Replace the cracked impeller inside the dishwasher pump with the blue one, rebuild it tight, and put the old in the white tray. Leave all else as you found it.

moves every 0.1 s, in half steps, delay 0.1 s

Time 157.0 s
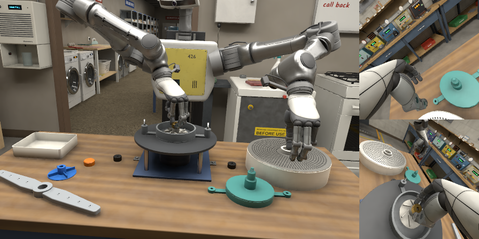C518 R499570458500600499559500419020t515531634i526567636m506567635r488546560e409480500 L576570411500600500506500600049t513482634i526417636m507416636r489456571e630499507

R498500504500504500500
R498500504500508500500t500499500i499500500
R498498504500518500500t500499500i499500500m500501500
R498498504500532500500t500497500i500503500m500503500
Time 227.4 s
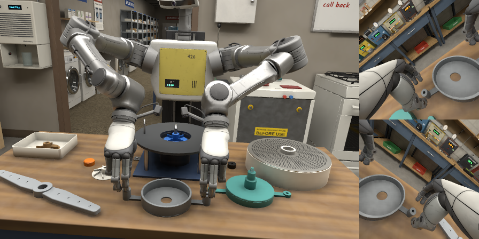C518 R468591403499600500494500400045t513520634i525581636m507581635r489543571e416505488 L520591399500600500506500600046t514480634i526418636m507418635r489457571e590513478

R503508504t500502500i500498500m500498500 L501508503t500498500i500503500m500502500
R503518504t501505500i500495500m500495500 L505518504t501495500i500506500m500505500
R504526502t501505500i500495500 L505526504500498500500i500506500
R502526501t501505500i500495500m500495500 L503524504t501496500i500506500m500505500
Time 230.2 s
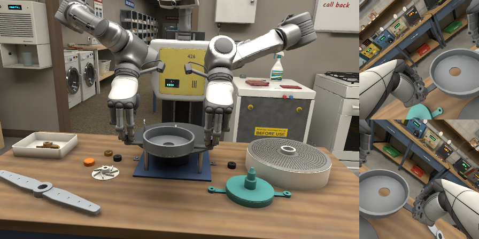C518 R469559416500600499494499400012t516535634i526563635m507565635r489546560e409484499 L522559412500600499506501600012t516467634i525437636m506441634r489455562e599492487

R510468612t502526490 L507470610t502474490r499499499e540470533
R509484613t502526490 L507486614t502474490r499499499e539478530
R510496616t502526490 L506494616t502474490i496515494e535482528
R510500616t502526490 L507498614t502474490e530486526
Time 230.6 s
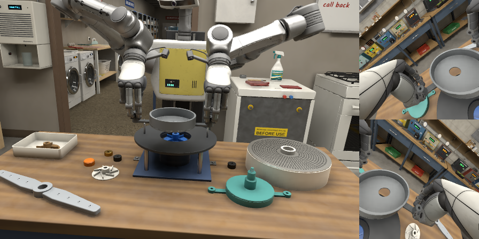C518 R471555435500600499494499400012t516535634i526563635m507565635r489547560e404476506 L524555432500600499506501600011t516467634i527438635m507441634r489454560e606487493

R508500606t502526490 L505500605t502474490e525488521
R506502592t502526490 L505502591t502474490e518490518
R506512570t502526490 L503510568t501474490
R505522549t502526490e504496500 L501520547t501474490
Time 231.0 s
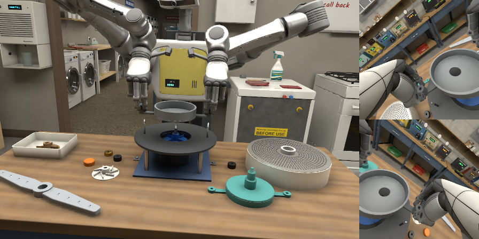C518 R472556457500600499494499400012t516535634i526563635m507565635r489547560e400470513 L525556453500600499506501600012t516467634i526437636m507441634r488454560e613484498

R503522526t502526490 L499520526t501474490
R503518512t502526490 L498516513t501474490
Rt502526490 Lt501474490
Rt502526490 Lt501474490m499509495
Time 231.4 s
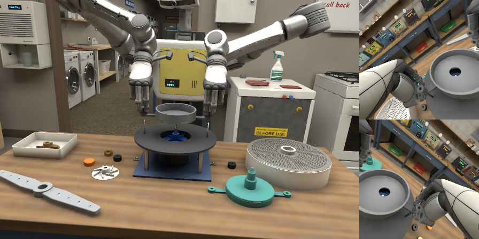C518 R473559460500600500494500400012t516535634i526562635m507565635r489547560e400470512 L525559456500600500506500600012t516467634i526437636m507441634r488454560e613485498

Rt502526490 Lt501474490
Rt502526490 Lt501474490
Rt502526490i497486494 Lt501474491m500509496
R504504502t502526490 L500502500t501474491
R505506503t502526490 L501506498t501474491
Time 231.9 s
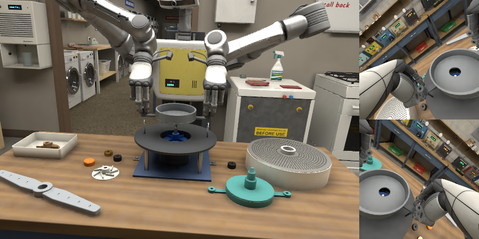C518 R473559460500600500494500400012t516535634i526562635m507565635r489547560e401470512 L525559456500600500506500600012t516467634i526437636m506441634r488454560e613486498

R505508503t502526490 L500508500t500474490
R503510504t502526490 L497510501t500474490
R501514503t502526490i497487495 L497512501t500474490
R501514503t502526490 L497514501t500474490
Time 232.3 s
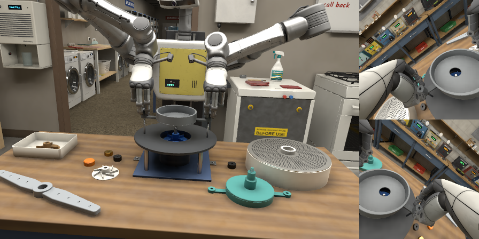C518 R473561460499600500494500400012t516535634i526562635m507565635r489547560e401471511 L526561456500600500506500600012t516467634i526437635m506441635r488454560e613486497

R501512503t502526490 L497514501t500474490i497516493
R503512504t502526490 L498512504t500474490
Rt502526490 Lt500474491
Rt502526490 Lt500474490i497516494m500508496
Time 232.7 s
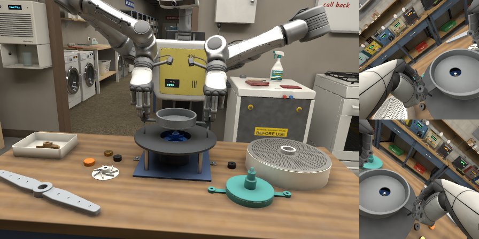C518 R473564460499600500494500400012t516535634i526562635m507565635r489547560e402472510 L526563456500600500506500600012t516467634i526437635m506441635r488454560e613488496

R501500503t502526490 Lt500474490
Rt502526490 Lt500474490
R501502503t502526490 L496502503t500474491
R501506503t502526490 L496506503t499474491
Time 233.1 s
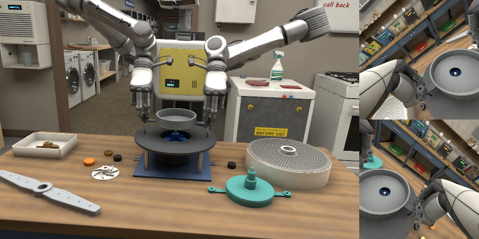C518 R473564460499600500494500400012t516535634i526562635m507565635r489547560e402472510 L526563456500600500506500600012t516467634i526437636m506441635r488454560e613489496

R503514504t502526490 L496514503t499474490
R503522504t502526490 L496522503t499474490
R503528504t502526490 L498526504t499474490
R500532504t502526490 L498534504t499473490
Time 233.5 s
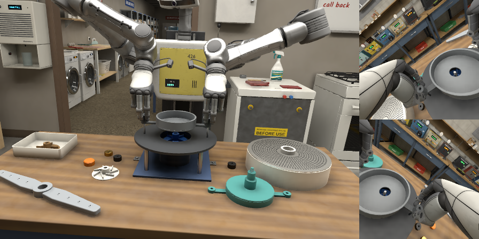C518 R473566460500600499494499400012t516535634i526561635m507565634r489547560e402473509 L526565456500600499506501600012t516467634i526438635m506441634r488454560e613490495

R501542503t501525490 L497544501t503473490i497514494m500511494
R497546501t501524491m499484494 L497548501t503474490
R496552505t502525490i498490496m499486494e512522479 L496544503t503474490
R495554506t503526490m499487495 L495538502t503474490m499509496
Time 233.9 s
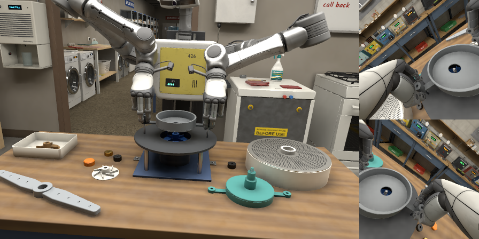C518 R474568459500600497494497400011t516534634i525558633m507564634r489547560e403475507 L526570456500600499505501600010t516467633i527437635m507443632r488454560e613494493

R495556506t503527490 L495532502t503474491i496514495
Rt502526490m499486494 L495510497t500484494i497512496m499505499
Rt503527490 Lt500482493i498509497
R494522508t503527490 L496496500500500500500t500481493i498510497
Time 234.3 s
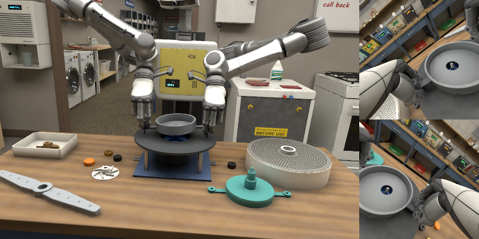C518 R474572459501600498494498400011t516535634i525559633m506565635r489547560e404476506 L526575457500600500506500600000t517459632i525444634m506450630r488454560e612497492

Rt503527490 Lt500480492m500504498
Rt503527490 Lt500480492i497511496
R495522506t503527490 L497496501t500479492m499505498e497492501
Rt503527490 Lt500479492i497512495
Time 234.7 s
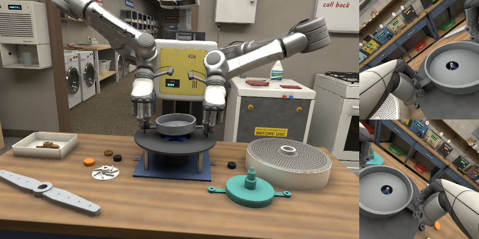C518 R474572459500600498494498400011t516535634i525559633m506565635r489547560e404476506 L526575457500600500506500600000t517459632i526444634m506451631r488454560e612497492

R497522505t503527490 L497496501t500479492
Rt503527490 L497496501t500479492
Rt503527489 Lt500479492
Rt503527489 Lt500479492
Rt503527489 Lt499479491
Rt503527489 Lt499480491i495512495
Rt503527490 Lt499480491
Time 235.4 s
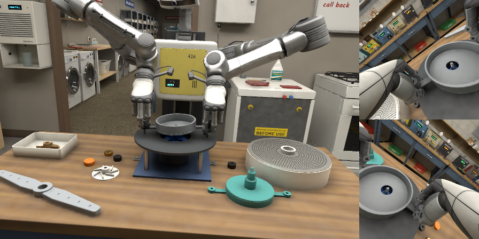C518 R474572459500600498494498400011t516535634i525559633m506565635r489547560e404476506 L526575457500600500506500600000t517458632i527443635m505453630r488454560e612496493

Rt503527490 L497496501t499480491
R498522504t503527490 L499496502t499480492i497514495
Rt503527489 L501496503t499480492
Rt503527489 Lt499480492
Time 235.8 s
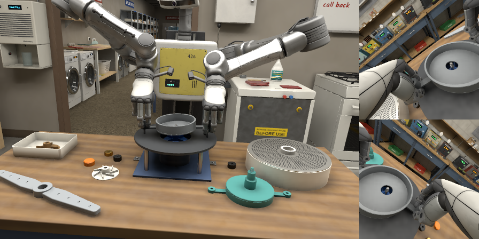C518 R474572459500600499494499400011t516534634i525558633m506564635r489547560e404476506 L526575457500600500506500600000t517458632i527442636m505453630r488454560e612496493

R500522504t503527489 Lt498479492i495515494m501504499
Rt503527489 Lt498479492
Rt503527489 Lt498479491m500504498
Rt503527489 Lt498478491m499506496
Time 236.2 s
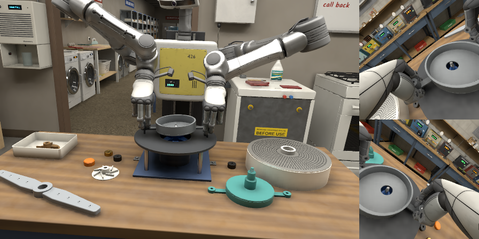C518 R474573459500600499494499400011t516534634i525558633m506564635r489547560e404476505 L526576457500600500506500600000t517459633i526442636m507452632r488454560e612497493

Rt503527489 Lt498478491
Rt503527490 Lt498478491i496516493m500504497
R501516503t503527490 L500494500t498479491m501502499
Rt503527490 L498494499t498479491
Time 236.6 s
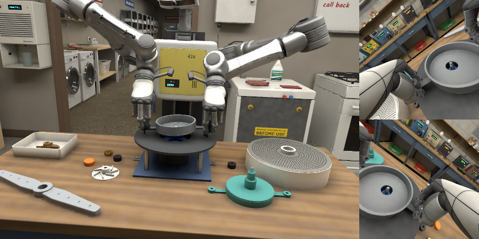C518 R474573459500600499494499400011t516534634i525558633m506564635r489547560e404476505 L526576457500600500506500600000t517458633i525441636m504455630r488454560e612497493

R501516503t503527489 Lt497479491i498517493
Rt503527489 Lt497479491m500504497
Rt503528489 Lt497479491i497516494
Rt503528489 Lt497479491i496513495
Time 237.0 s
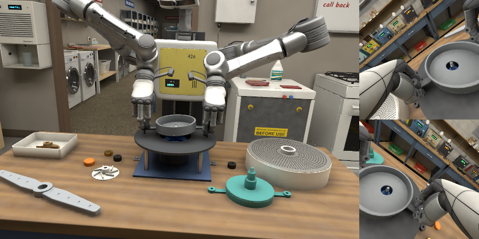C518 R474573459500600499494499400011t516534634i525558633m506564635r489547560e405476505 L526576457500600500506500600000t517459633i527443635m506453631r488454560e612497493

Rt503528489 Lt497479491
Rt503528489 Lt497484494i497511496m499504498
R501514503t503528489 Lt499494498i498503499m500501499
R501510503t503528489 Lt500501500i499500500m500499500
R501508503t503528489 Li499500500
R501504503t503528489 Li499500500m500499500
R501502503t503528489 L496494503t500500499i499499500m500499500
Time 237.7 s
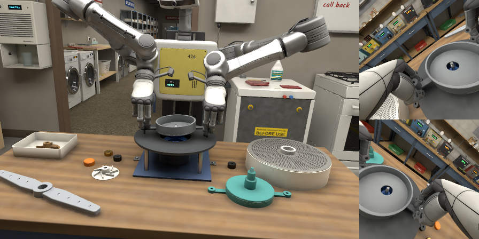C518 R474573459500600499494499400011t516534634i525558633m506564635r489547560e405476505 L526575456500600500506500600000t517462633i526441636m507452631r488454560e612496493

R501500503t503527489 Lt500502499i500497499m501497500
Rt503527490 L496496503t499506500i500491499m501488501r500501503
Rt503527490 L494496504t498511500i500487498m502478502r500501506
Rt503527490 Lt497516501i499488500m501473502
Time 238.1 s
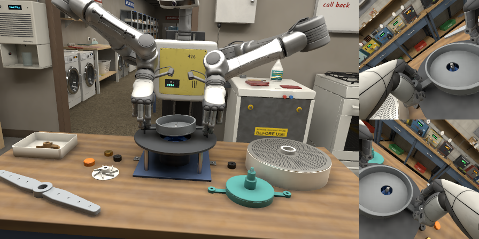C518 R474573459500600500494500400011t516534634i525558633m506565635r489547560e405476505 L525575456500600500506500600015t516468633i526433635m508440633r489455563e612496492

Rt503527490 Lt498514501i500490500m499472501r501501506
Rt503526490m500486494 L501496503t499508501i500494501m498484501r501501505
Rt503526490 L501490503t500501500i500496500m498498501r501502505
Rt503526490 L501480503t500498500m500506501r500501503
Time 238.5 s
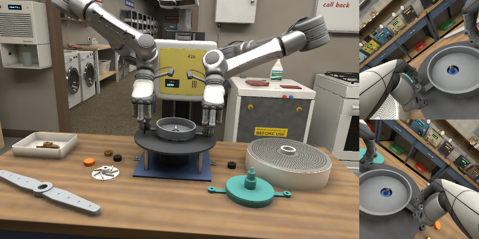C518 R474573459500600500494500400011t516535634i525558634m506565635r489547560e405476505 L525574457500600500506500600045t513480634i526423635m507415634r490456570e612495493

Rt503526490 L501474503t501497500m500507501
Rt503526490 L499470502t500497500
Rt503526490 L499474502
Rt503526490i498490496 L499480502
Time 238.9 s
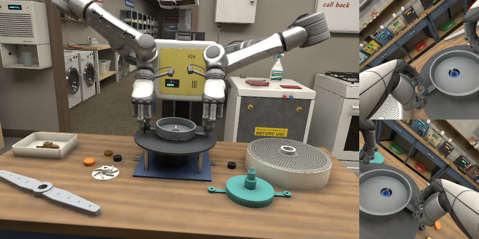C518 R474573459500600500494500400011t516535634i525558634m506565635r489547560e405476505 L525569457500600500506500600039t514477634i526422635m507422635r489457571e612492494

Rt503526490 L501488503
Rt503526490
Rt503526490
Rt503526490
Rt503526490
R502500501500500500500t503526490 L499498502
R502502501t503526490
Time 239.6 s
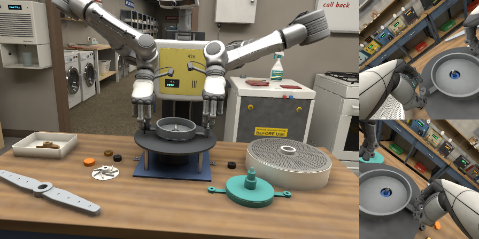C518 R474573459500600500494500400011t516535634i525558634m506565635r489547560e405476505 L525567457500600500506500600039t514477634i526422635m507422635r489457571e612491495

R501506503t503526490
R501510503t503526490
R499512502t503526490
R499512502t503526490
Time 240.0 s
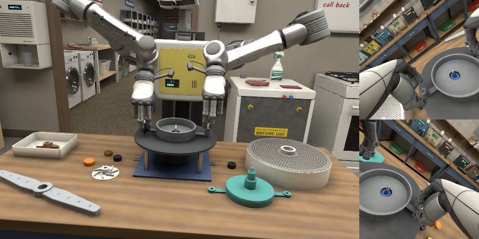C518 R474575459500600500494500400010t516535634i525558634m506565635r489547560e405477504 L525567457500600500506500600039t514477634i526422635m507422635r489457571e612491495

R499512502t503526490
R499510502t503526490
R499506502t503526490
Rt503526490
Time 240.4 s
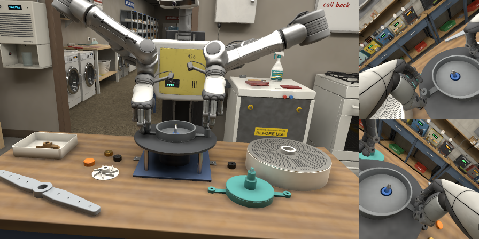C518 R474577459500600500494500400011t516535634i525558634m506565635r489547560e405479503 L525567457500600500506500600039t514477634i526422635m507422635r489457571e612491495

R499504502t503526490
Rt503526490
Rt503526490
Rt502520493i498493497m500490495
Rt501507498i499498499m500496498
Rt500499500i500501500m499500500
Rm500501500
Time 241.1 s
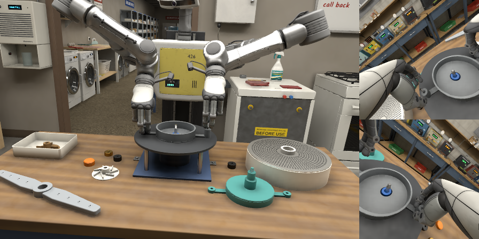C518 R474577459500600499494499400012t516533634i524558633m506565635r489547560e405479503 L525567457500600500506500600039t514477634i526422635m507422635r489457571e612491495

Ri501502501
Rt500500499m500501500
Rt500498500i501505501m500503500
Rt499495500i501513501m500507500r500499503
Rt499491500i502521501m500510500r500497506
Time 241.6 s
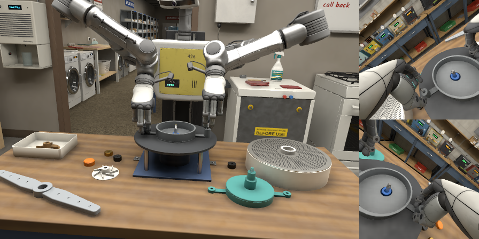C518 R474577459500600500494500400020t515530634i525563634m506569635r489547561e405479503 L525567457500600500506500600039t514477634i526422635m507422635r489457571e612491495

Rt498490500i500521501m500511500r500497507
Rt499491500m500510500r500498507
Rt499495500i499505501r500500505
hold
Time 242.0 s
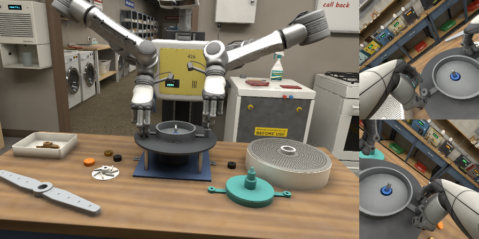C518 R474578459500600500494500400046t514520634i526583635m506581635r489543569e405479503 L525567457500600500506500600039t514477634i526422635m507422635r489457571e612491495

R501498503r500500502
hold
R501496503 L499496502
R499494502 L502494501
R499486502 L512486499
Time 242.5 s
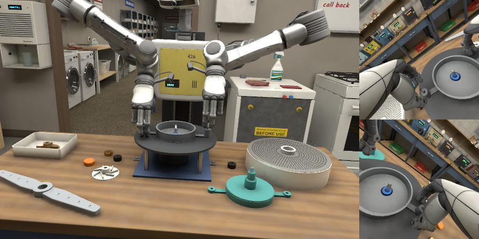C518 R474577459500600500494500400048t513518634i525582636m506583635r489543571e405479503 L525567457500600500506500600039t514477634i526422635m507422635r489457571e612491495

R499476502 L526480497
R501456503 L549476495e542488536
R499438502 L571478490e558492550
R493430497500502500500 L592484485e572506562
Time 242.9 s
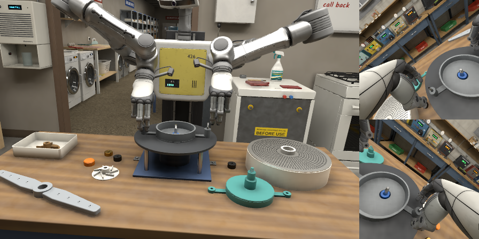C518 R474569459500600500494500400048t513518634i525582636m506583635r489543571e404475507 L534563455500600500506500600039t514477634i526422635m507422635r489457571e621489502

R482434487500506500500 L604494482e575514570
R464460469500514500500 L610500480e572514572
R447494454500520500500 L608500479e565516572
R436528444500522500500 L605498480e555514569
